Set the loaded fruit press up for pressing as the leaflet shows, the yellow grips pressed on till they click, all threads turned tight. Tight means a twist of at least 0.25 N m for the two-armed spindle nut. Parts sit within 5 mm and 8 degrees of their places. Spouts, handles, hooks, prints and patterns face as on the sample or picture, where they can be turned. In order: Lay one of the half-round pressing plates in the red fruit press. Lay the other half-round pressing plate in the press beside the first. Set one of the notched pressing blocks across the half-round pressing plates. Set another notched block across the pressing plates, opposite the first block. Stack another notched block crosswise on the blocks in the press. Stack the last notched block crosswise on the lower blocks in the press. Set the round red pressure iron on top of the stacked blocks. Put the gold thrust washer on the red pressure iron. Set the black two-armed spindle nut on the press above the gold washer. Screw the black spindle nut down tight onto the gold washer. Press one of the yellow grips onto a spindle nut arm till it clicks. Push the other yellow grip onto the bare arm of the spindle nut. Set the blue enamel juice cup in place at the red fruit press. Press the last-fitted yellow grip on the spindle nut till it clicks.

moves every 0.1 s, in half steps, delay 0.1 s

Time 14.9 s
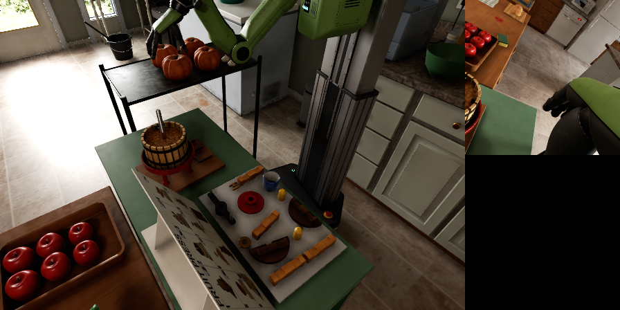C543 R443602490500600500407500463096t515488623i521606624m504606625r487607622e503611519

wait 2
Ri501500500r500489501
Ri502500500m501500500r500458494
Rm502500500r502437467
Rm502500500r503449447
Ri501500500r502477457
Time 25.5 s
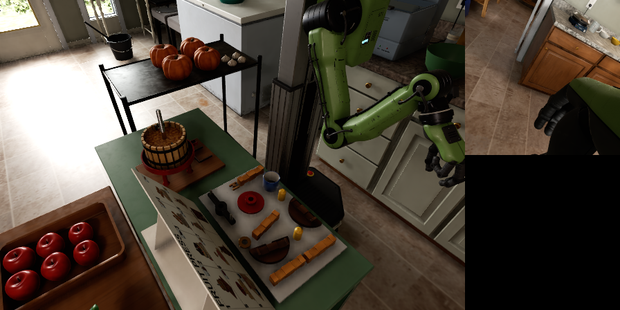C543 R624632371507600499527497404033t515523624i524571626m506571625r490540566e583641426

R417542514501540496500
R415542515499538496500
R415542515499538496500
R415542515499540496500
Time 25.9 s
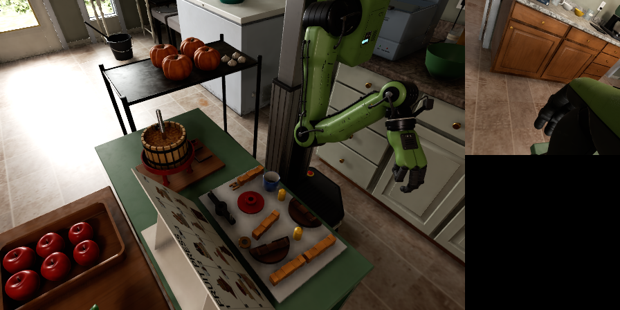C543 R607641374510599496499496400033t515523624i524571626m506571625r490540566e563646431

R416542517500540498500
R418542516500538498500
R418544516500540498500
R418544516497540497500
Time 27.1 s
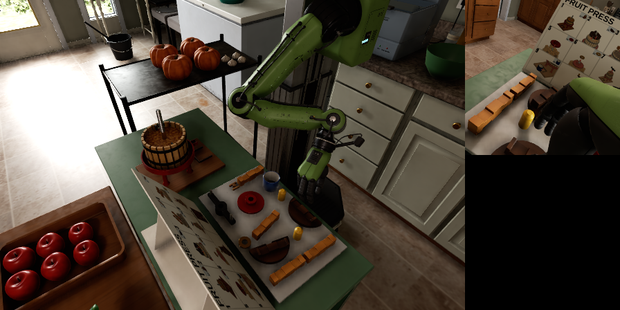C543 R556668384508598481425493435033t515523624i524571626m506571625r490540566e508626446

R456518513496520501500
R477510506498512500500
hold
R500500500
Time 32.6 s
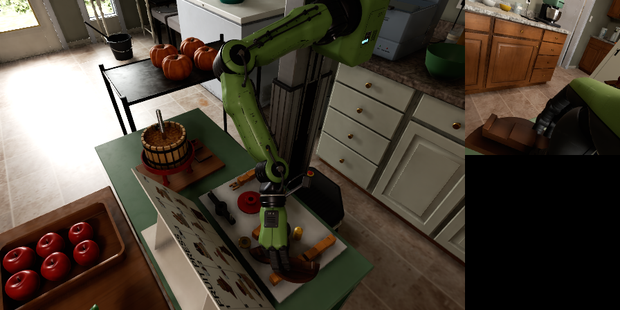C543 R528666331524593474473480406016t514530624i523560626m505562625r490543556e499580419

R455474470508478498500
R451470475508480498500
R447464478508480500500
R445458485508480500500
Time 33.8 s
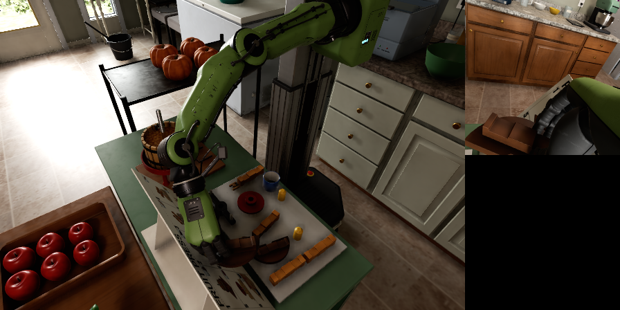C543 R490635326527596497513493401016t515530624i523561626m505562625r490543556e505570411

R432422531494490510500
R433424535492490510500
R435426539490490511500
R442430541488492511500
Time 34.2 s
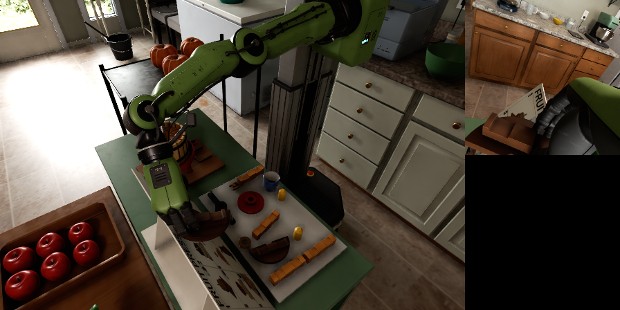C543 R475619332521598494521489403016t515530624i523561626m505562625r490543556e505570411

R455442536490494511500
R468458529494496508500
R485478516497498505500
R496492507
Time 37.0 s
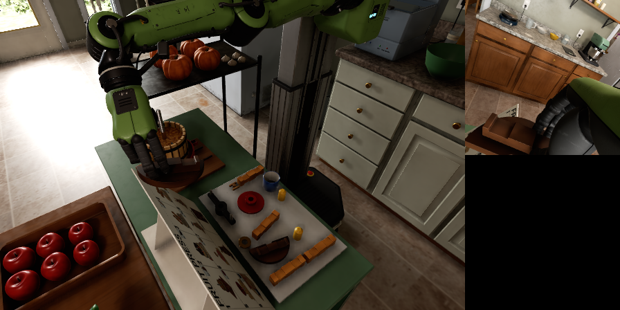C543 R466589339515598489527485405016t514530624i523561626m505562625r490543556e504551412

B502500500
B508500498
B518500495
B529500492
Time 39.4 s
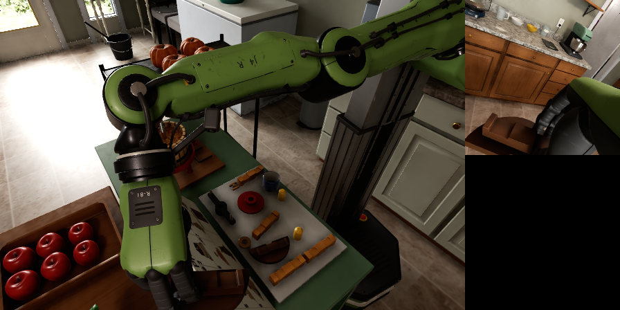C543 R482589290513598486508485401016t514530624i523561626m505562625r490543556e535551353

B486500444
R499498503 B484501435
R499496505 B482501428
R500498507 B481501422
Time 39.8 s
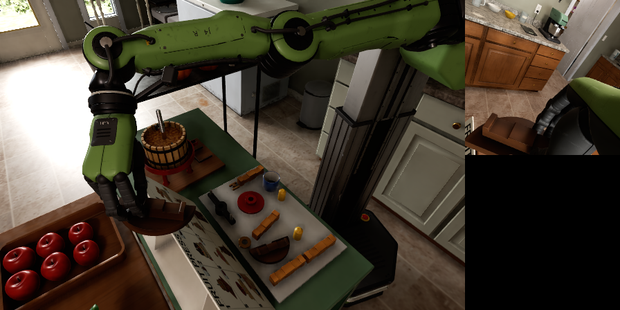C543 R458589323510598484491485401016t514530624i523561626m505562625r490543556e522551374

R501498504 B480501420
B480501419
B481501421
B481501424
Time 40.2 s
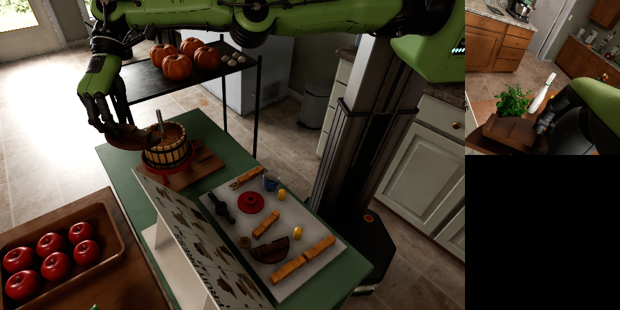C543 R436589375506598482469485406016t514530624i523561626m505562625r490543556e509551409

B483501431
B485501440
R502498497 B488501451
B490501463
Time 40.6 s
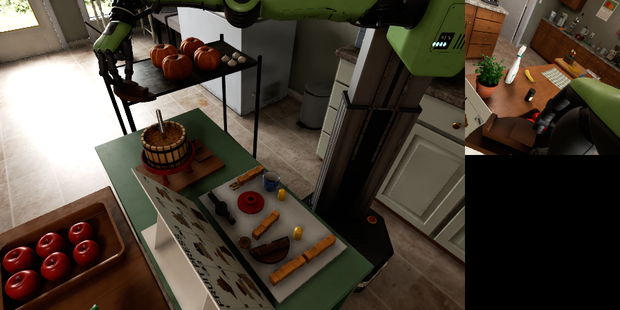C543 R426589421503598481452485414016t514530624i523560626m505562625r490543556e505551442

R502498492 B494500477
B497500490
R500498491
hold
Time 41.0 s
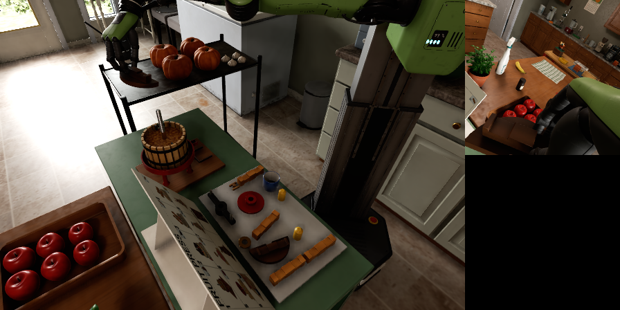C543 R425589435502598481447485417016t514530624i523560626m505562625r490543556e505551455

hold
hold
hold
R497510496
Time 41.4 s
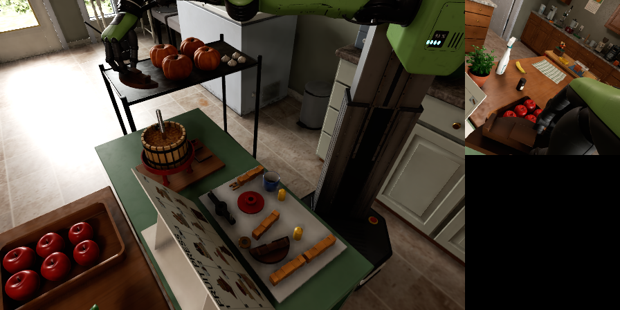C543 R425589434502598481447485416016t514530624i523561626m505562625r490543556e505551454

R495526488500502500500
R492544482501506498500
R485560476503510499500
R483574468504514502500
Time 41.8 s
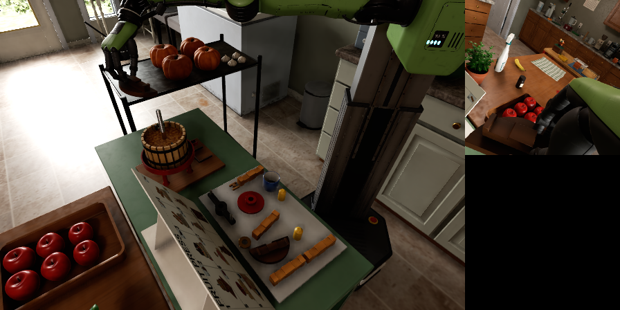C543 R424595431502598482445486418016t514530624i523561626m505562625r490543556e505552455

R482582461505516503500
R484580458505518507500
R485574456504518509500
R489566458503518511500
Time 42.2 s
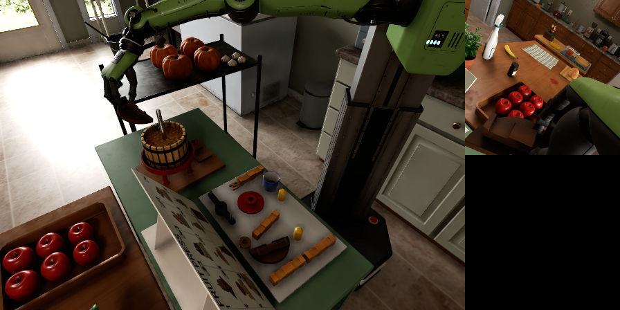C543 R420612424497599485436487424016t514530624i523561626m505562625r490543556e505553456

R492560460504518514500
R495554463503518515500
R500548466501518514500
R505544469501518514500
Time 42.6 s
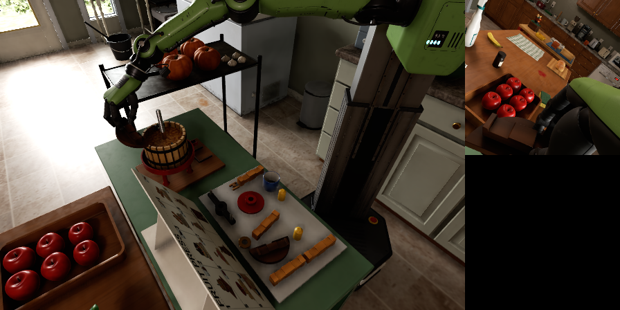C543 R418624416487598489428482433016t514530624i523561626m505562625r490543556e505553456

R508540472501518514500
R511538479499522515500
R512534490498522512500
R506522519495518497500
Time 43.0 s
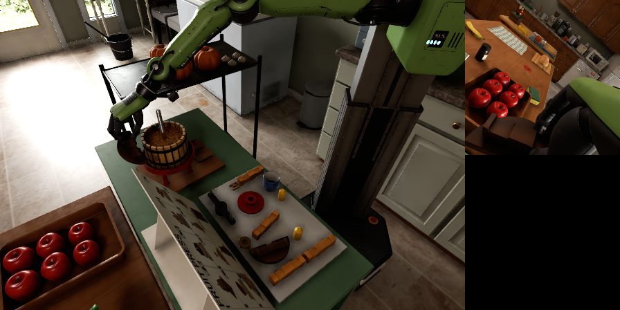C543 R420633411475597491421475444016t514530624i523561626m505562625r490543556e505553456

R496510546491510484500
R493498560490502476500
R498488560491496475500
R504480556493494476500
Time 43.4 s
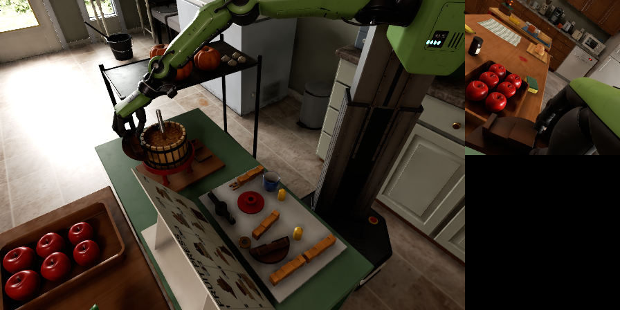C543 R420635419486598487416481450016t514530624i523560626m505562625r490543556e506556459

R509476555494492477500
R514474555494492477500
R521476554494492477500
R525492543495494479500
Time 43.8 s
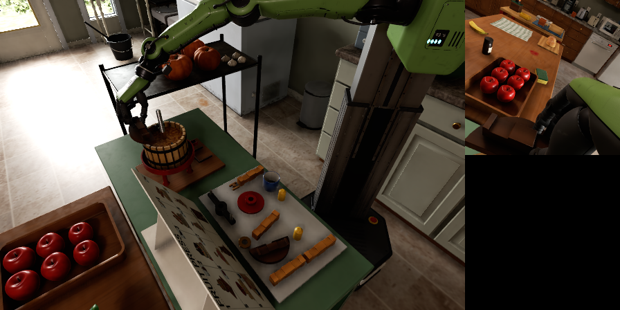C543 R422630431503598482416493446016t514530624i523561626m505562625r490543556e506557462

R528510528497494485500
R526524511498496490500
R521530500
R514530496t505530488m500489495
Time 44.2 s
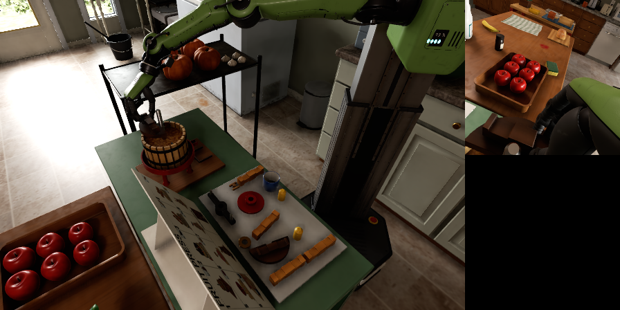C543 R428633436513597480418500443016t514530624i523561626m505562625r490543556e507559464

R505522498499500502500
R503510499
hold
hold
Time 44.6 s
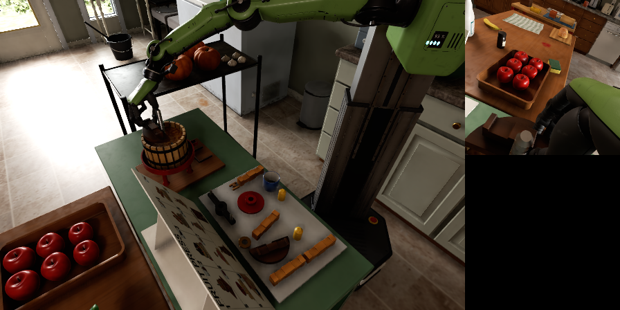C543 R429637435513597480418499443016t514530624i523561626m506562625r490543556e507561465

hold
R500500500
R499500502
R501498503
R501498503
hold
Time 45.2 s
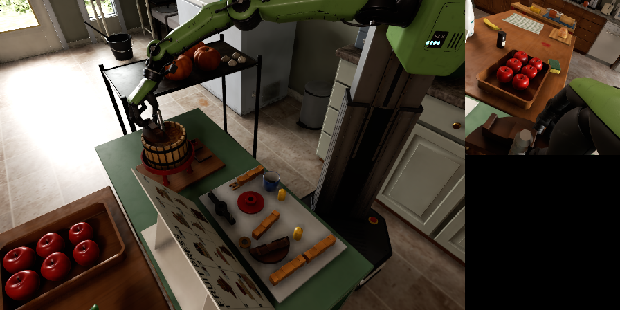C543 R429637436513597480418499443016t514530624i523561626m506562625r490543556e508561466

hold
R501500498502502501500
R502500496503502499500
R502498496
hold
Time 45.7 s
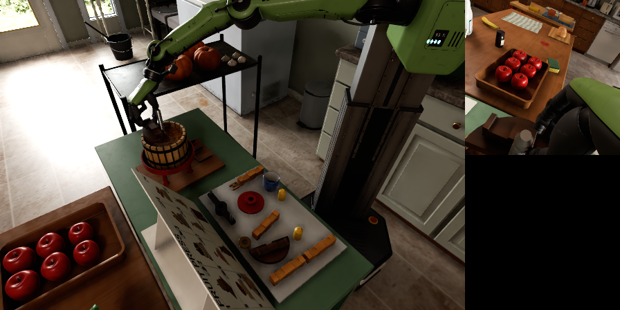C543 R429637436512597481417500444016t514530624i523561626m506562625r490543556e507560465

hold
hold
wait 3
R500502500e498506499
hold
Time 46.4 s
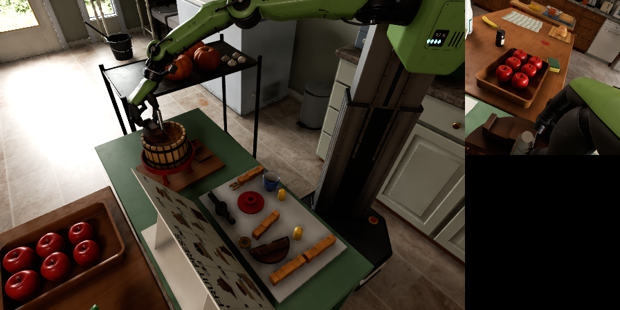C543 R429637435513597481417500444016t514530624i523561626m506562625r490543556e507560465

R500504500
R500504500e500504500
R502506501e500508500
R500506500e500510500
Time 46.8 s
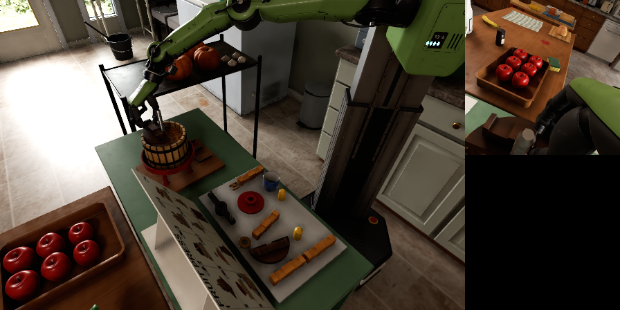C543 R429638435513597481417500444016t514530624i523561626m506562625r490543556e507561465

R501508498e500508500
R501508498e500510500
R500508500e500510500
R500508500e500510500
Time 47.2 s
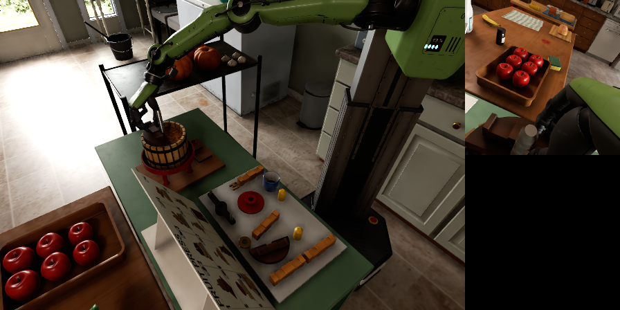C543 R429640435513597481417500444016t514530624i523561626m506562625r490543556e507563465

R500510500e500510500
R500510500e500510500
R502508501e500510500
R502508501e500508500
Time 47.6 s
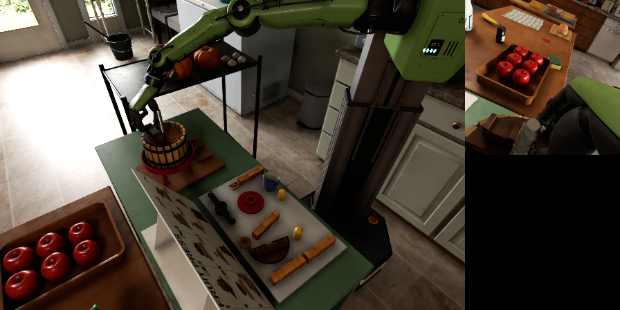C543 R429642435513597481417500444016t514530624i523561626m506562625r490543556e507566465

R502508501e500508500
R501506498e500508500
R501504498e500506500
R501504498e500506500
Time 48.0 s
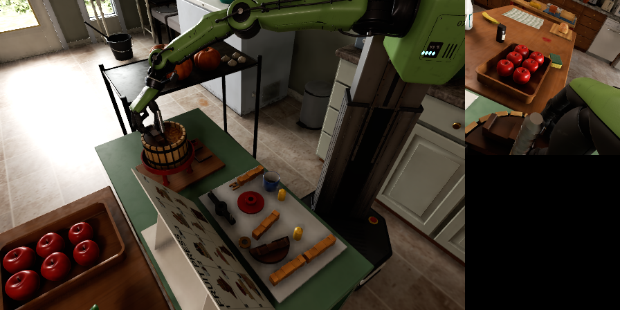C543 R429644435513597481417500444016t514530624i523561626m506562625r490543556e507567465

R500504500e500506500
hold
R500500500
hold
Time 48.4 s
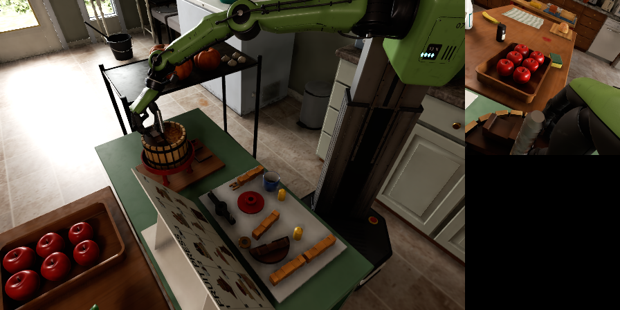C543 R429645435513597481417500444016t514530624i523561626m506562625r490543556e507568465

hold
R502502501
R502504501
R502506501499500502500
R502508501
hold
